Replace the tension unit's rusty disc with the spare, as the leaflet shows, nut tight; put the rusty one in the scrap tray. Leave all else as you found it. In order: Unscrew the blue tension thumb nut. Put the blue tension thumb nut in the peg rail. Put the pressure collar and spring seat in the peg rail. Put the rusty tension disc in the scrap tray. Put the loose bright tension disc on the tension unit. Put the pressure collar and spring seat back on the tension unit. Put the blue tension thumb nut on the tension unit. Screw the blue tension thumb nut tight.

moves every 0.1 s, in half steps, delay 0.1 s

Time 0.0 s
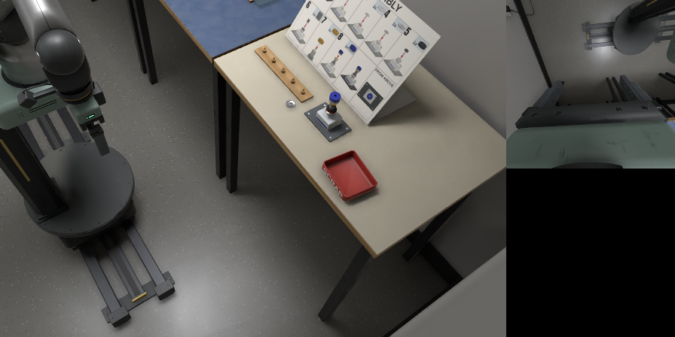C558 R421706395500600500446500584110e377611465

hold
B500497500
B500488500
B500476500
B500464500
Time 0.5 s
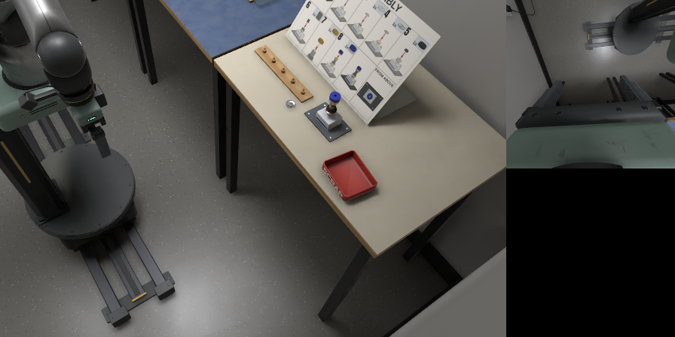C558 R423706393500600500446500584110e378611464

B500454499
B501447499
B501442499
B500438500
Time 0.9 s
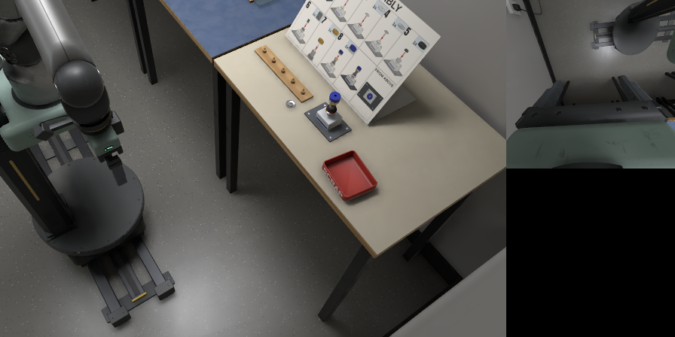C558 R434706375500600500446500584110e388611448

B500437500
B501438499
B501442499
B500448499
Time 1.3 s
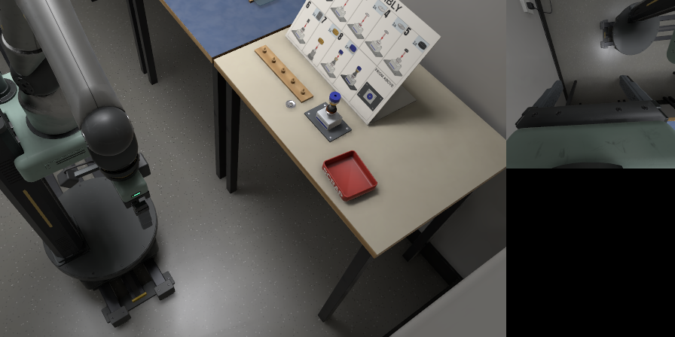C558 R450706351500600500446500584110e404611424

B500456500
B501465500
B501476500
B500488500
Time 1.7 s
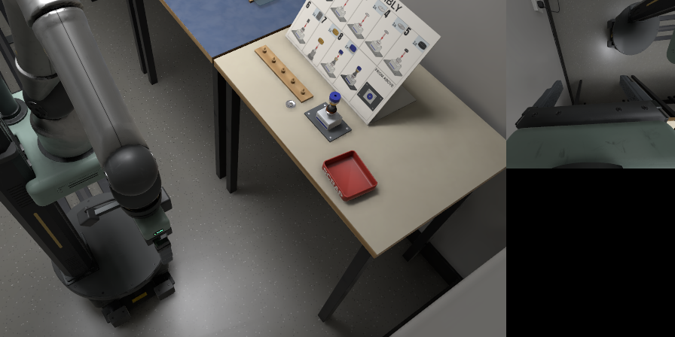C558 R460706335500600500446500584110e415611407

hold
hold
hold
hold
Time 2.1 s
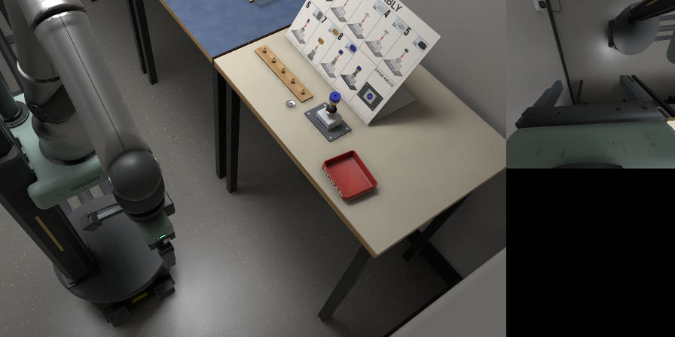C558 R461706334500600500446500584110e417611404

hold
R518500521500522500460
R539502544500546500460
R558502564500560500460
R567504573500568500483
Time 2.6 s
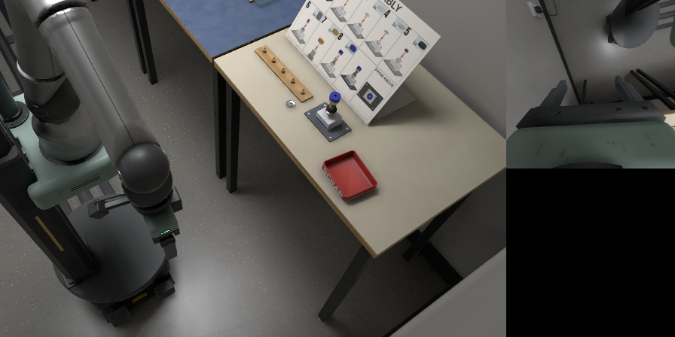C558 R465706339500600500461500592077e417611406

R572504580500570500500
R572504580500572500500
R572504580502572499500
R572504580502572499500
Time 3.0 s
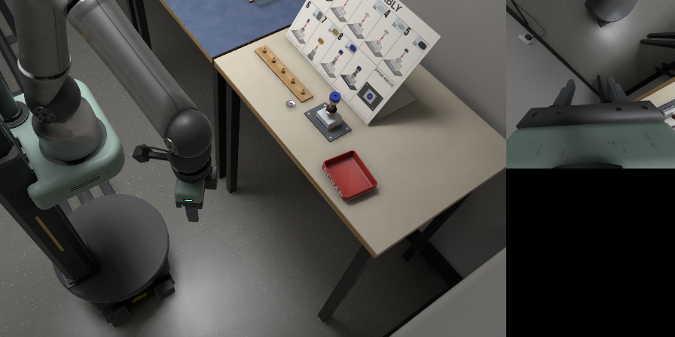C558 R481707356500600499514501599060e419611411

R570504581500572500500
R572506580500572500500
R572506580502574499500
R572506580501574497500
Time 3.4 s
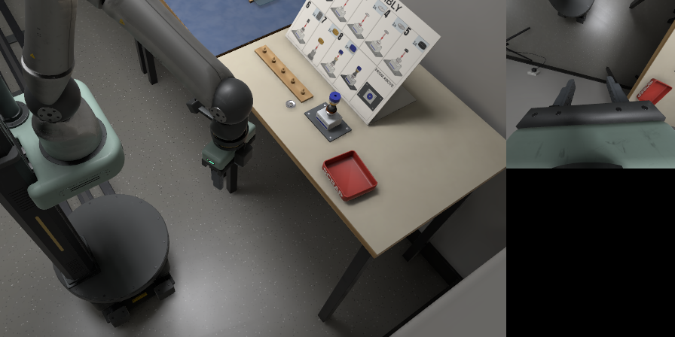C558 R497708374499600500564501577060e426612416

R572506580499572498500
R572506580500572500500
R572508580502572499500
R571508578502572499500
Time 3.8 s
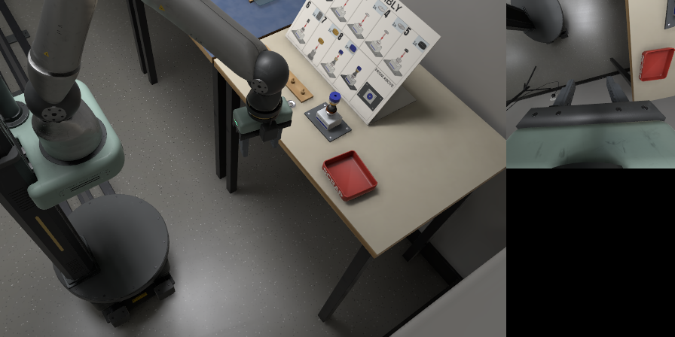C558 R513709392500600500595501530060e436616424

R569510579500572500500
R572510580499572498500
R572510580499572498500
R571512578500572500500
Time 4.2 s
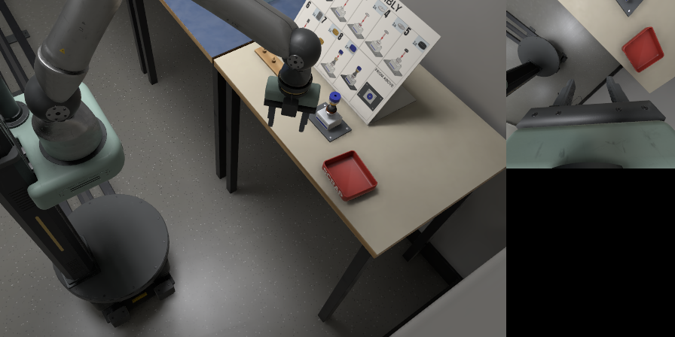C558 R529711410500600500597500475060e447624435

R571514578502572499500
R571514578501572497500
R571516578499572498500
R571520578500570500500
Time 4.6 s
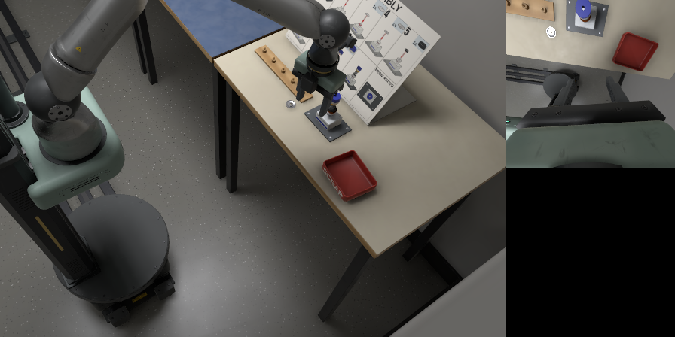C558 R545714428500600500569500427060e458636445

R569524579500566500500
R566528572499558498500
R550534555501544497500
R530536533502530499500
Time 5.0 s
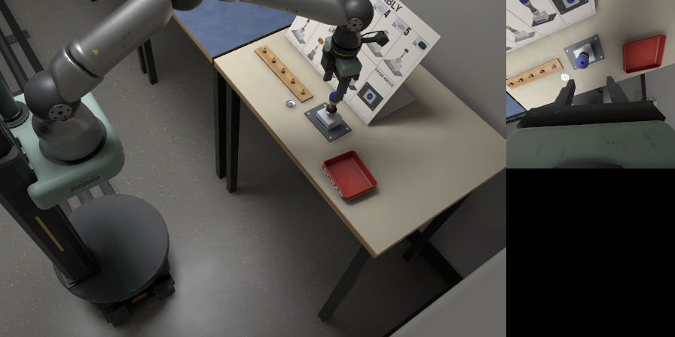C558 R560719445499600499525499403060e471654451

R513524514502516499500
R503514503
R500504500
R502502499
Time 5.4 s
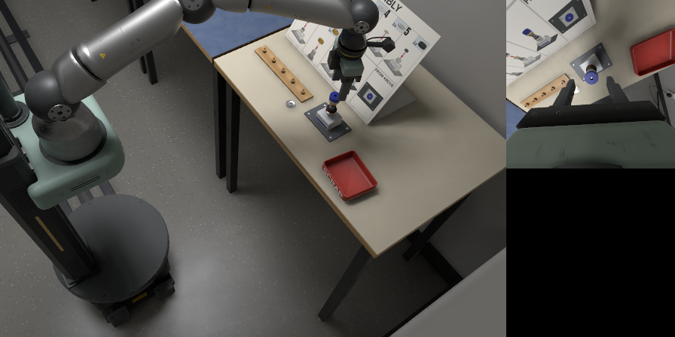C558 R564725449500600500511500401060e474661452

hold
hold
hold
R497520497500500500480
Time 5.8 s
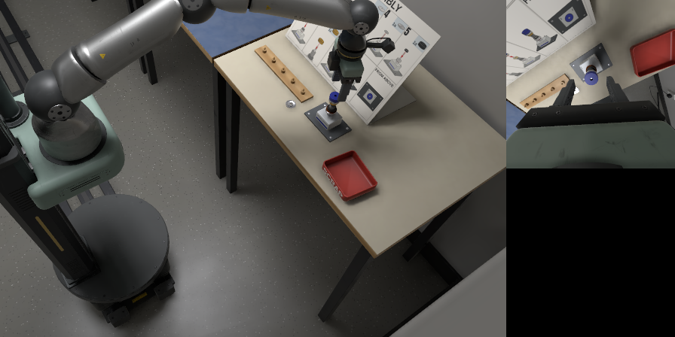C558 R565725449500600500511500401060e474661452

R494538496
R495536498
R499524498
R500516500
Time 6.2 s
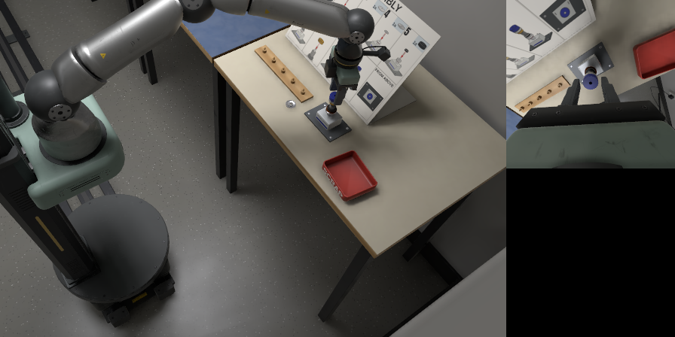C558 R564732449500600500511500401040e474661453

R500510500
hold
hold
hold
R500500500500500500460
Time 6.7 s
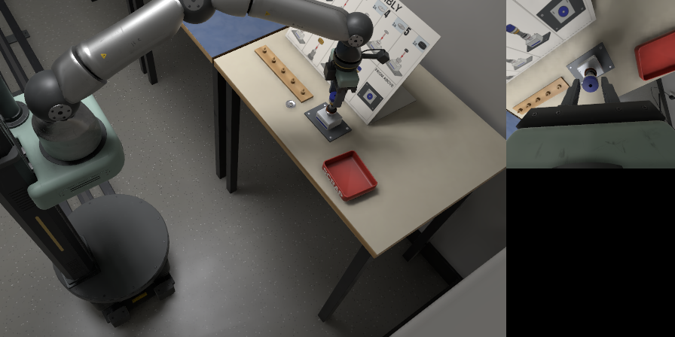C558 R564734449500600500511500401040e474662453

hold
hold
hold
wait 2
R500500500500476500500
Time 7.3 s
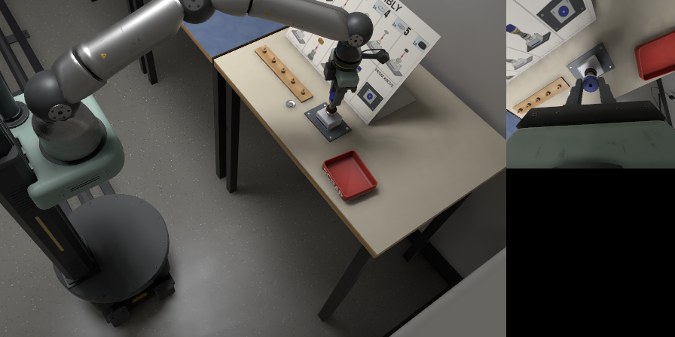C558 R564734449500600500511500401029e474662453

R500500500500448500500
R499500498500420500500
R499500498500396500500
R499500498500386500500
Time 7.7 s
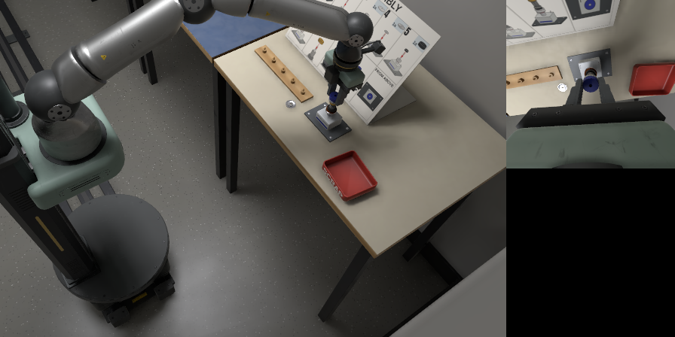C558 R564734449500600500555500417029e474661452

R499500498500384500500e500492489
R499500498500384500500
R499500498500384500500
R499500498500384500500
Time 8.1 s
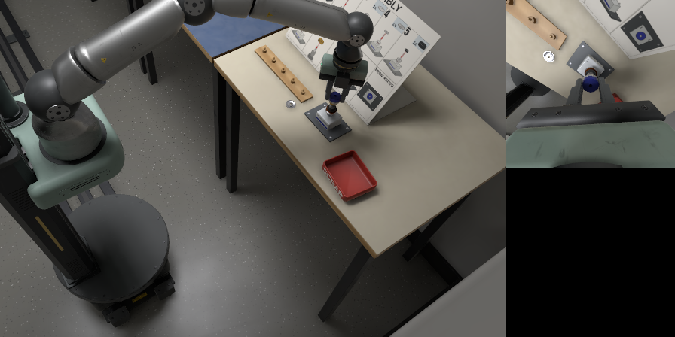C558 R564734449500600500600500491029e475659448

R500500500500384500500
R500500500500386500500
R500500500500384500500
R500500500500384500500
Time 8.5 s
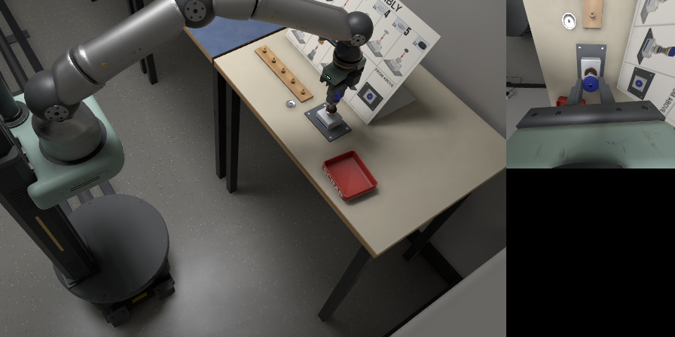C558 R564734449500600500569500572029e475657444

R500500500500384500500
R500500500500384500500
R500500500500386500500
R500500500500384500500
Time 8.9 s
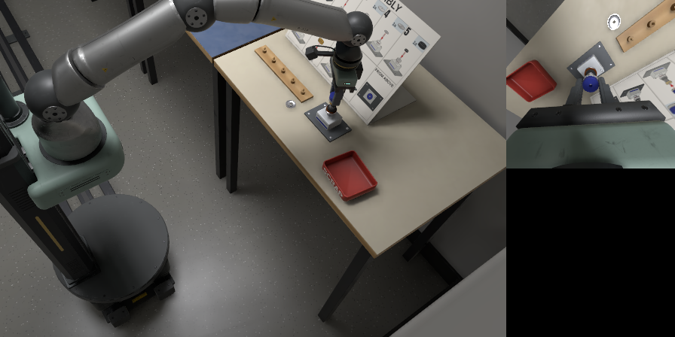C558 R564733449500600500486500599029e476656439

R500500500500384500500
R500500500500384500500
R500500500500384500500
R500500500501386502500
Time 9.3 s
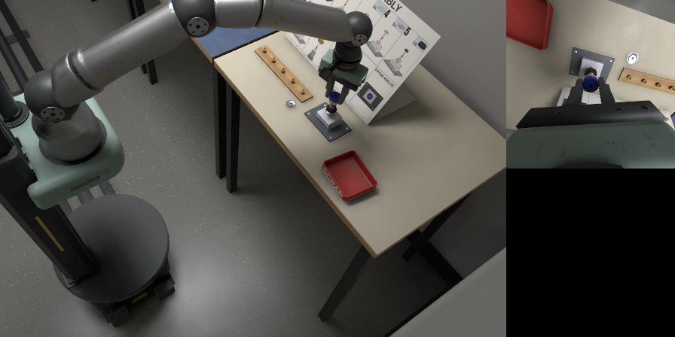C558 R564733449500600500414500551029e476655435

R500500500501386502500
R500500500500384500500
R500500500500384500500
R500500500500384500500
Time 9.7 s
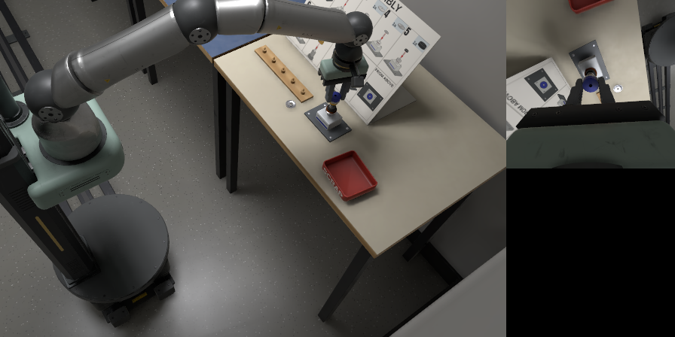C558 R564733449500600500406500465029e477655430

R500500500500384500500
R498500501500384500500
R498500501500394500500
R500500500498434501500
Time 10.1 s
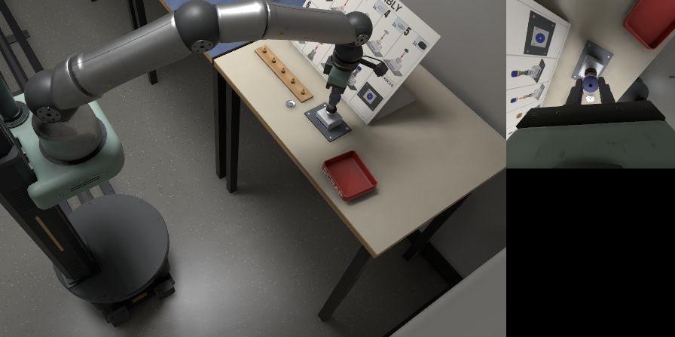C558 R564733449501600500468500405029e478656425

hold
hold
hold
R500500500500524500510
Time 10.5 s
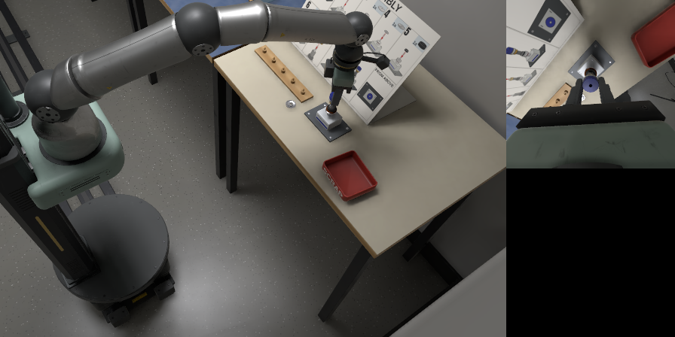C558 R564733449500600500487500401029e479656423

R500500500500550500507
R498500501498580501500
R498500501501604502500
R500500500500614500500
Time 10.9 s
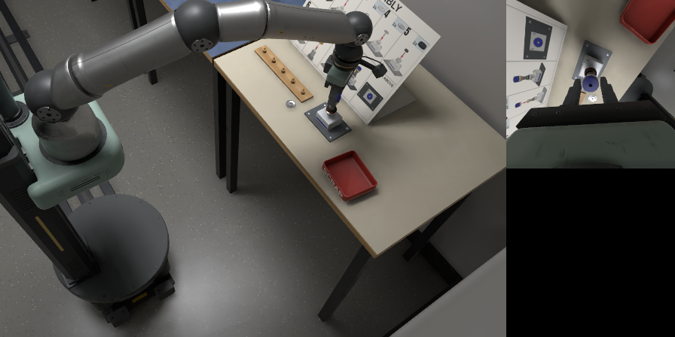C558 R563733449500600500443500418036e478656425

R500500500500616500500
R500500500500616500500
R499500498500616500500
R500500500500614500500
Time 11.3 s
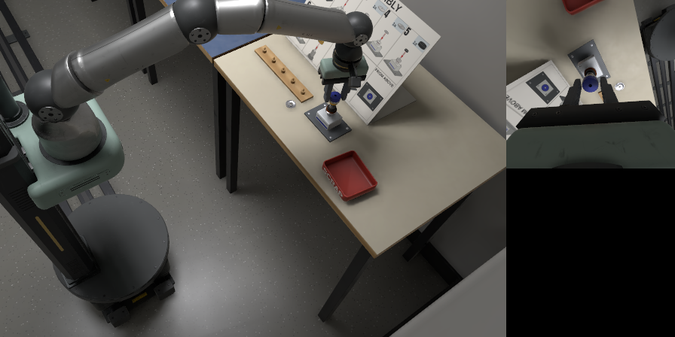C558 R564733449500600500400500494036e477655430

R500500500500614500500
R500500500500616500500
R500500500500616500500e495504528
R501500502500614500500
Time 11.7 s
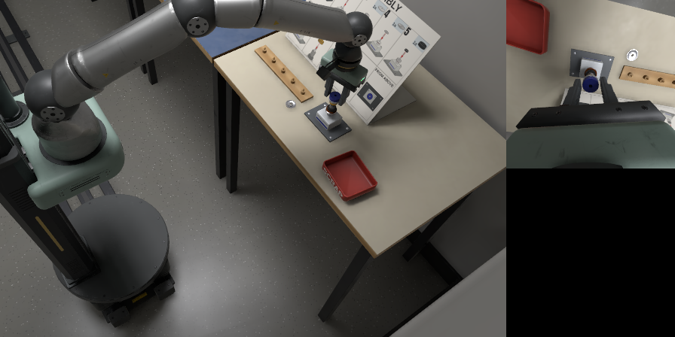C558 R563733449500600500433500574036e476655434

R501500502500616500500
R499500498500616500500
R499500498500614500500
R500500500500616500500
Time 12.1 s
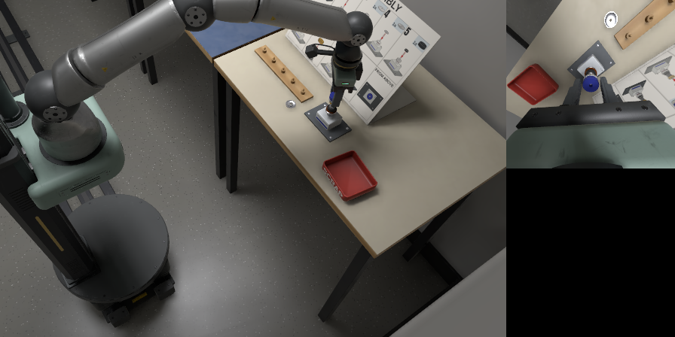C558 R564733449500600500515500599036e475656440

R500500500500616500500
R500500500500614500500
R500500500500616500500
R500500500500616500500
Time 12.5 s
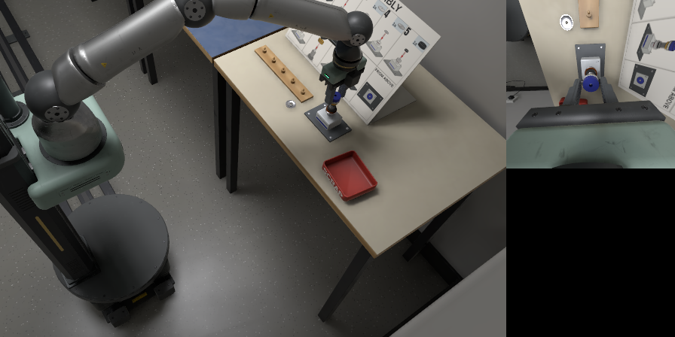C558 R564733449500600500587500550036e475657444

R500500500500614500500
R500502500500616500500
R501500502499608498500
R501500502499566498500
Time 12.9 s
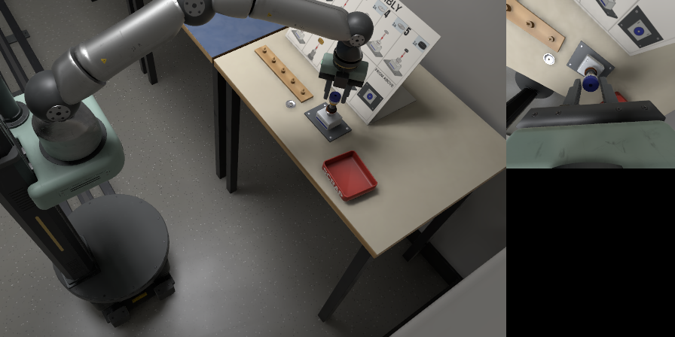C558 R564733449500600500593500464036e475659448

hold
hold
hold
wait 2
R500500500500478500464
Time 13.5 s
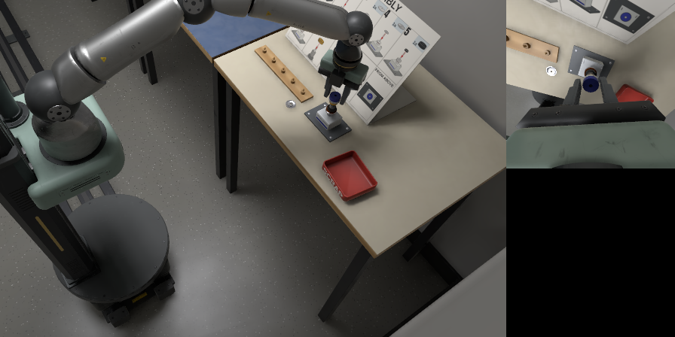C558 R564733449500600500585500447036e474660450

R500500500500450500500
R499500498500420500500
R499500498501396502500
R499500498501386502500
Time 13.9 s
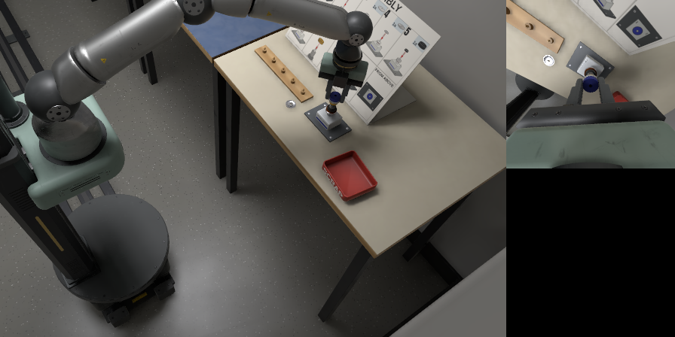C558 R564733449500600500598500481028e474658448

R499500498500384500500
R500500500500384500500e503494486
R500500500500384500500
R500500500500384500500
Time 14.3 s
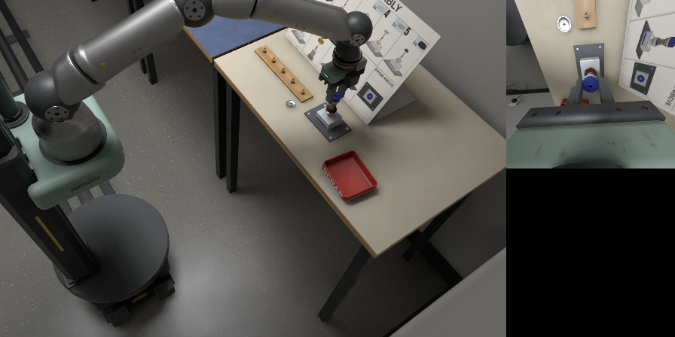C558 R564733449500600500576500564028e475657444

R500500500500384500500
R500500500500386500500
R500500500498386501500
R500500500498384501500
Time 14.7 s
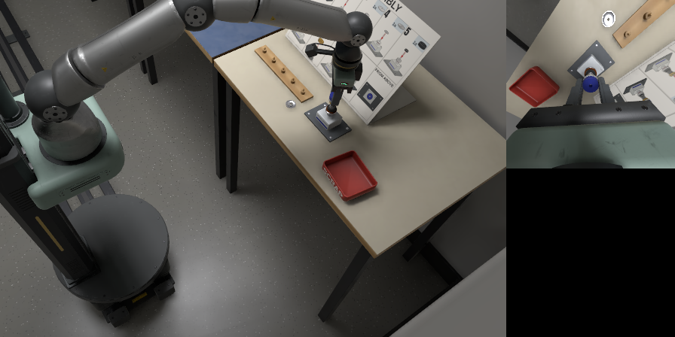C558 R564733449500600500498500600028e475655439

R500500500500384500500
R500500500500384500500
R500500500500384500500
R500500500500384500500
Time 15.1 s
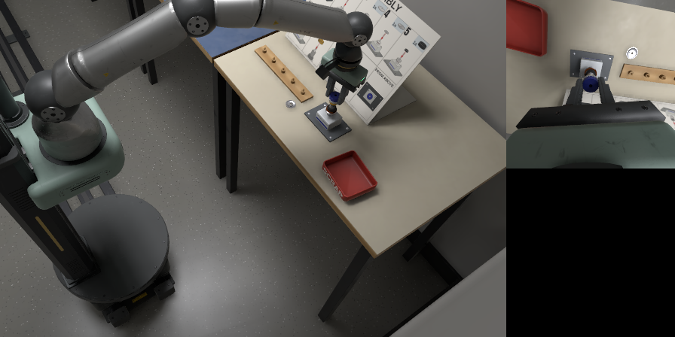C558 R564733449500600500420500561028e476655434

R500500500500384500500
R500500500500384500500
R500500500500386500500
R498500501500384500500
